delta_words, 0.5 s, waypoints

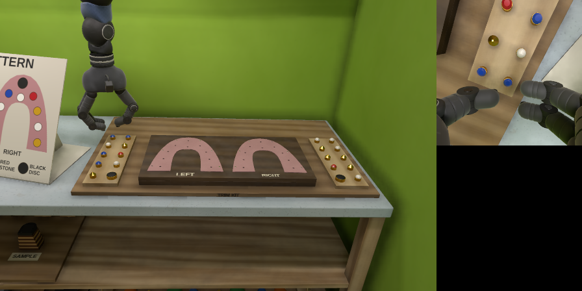R -292 425 897, 0 100 0, -93 0 -37, 24, tips 0 -24 158, 15 23 160, -15 23 160. Base. Camera 484, 2 47 88, 100 -4 0

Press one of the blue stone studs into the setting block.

R right 1 down 14 tipaway 0t500500500i500500500m500500500 B500500500
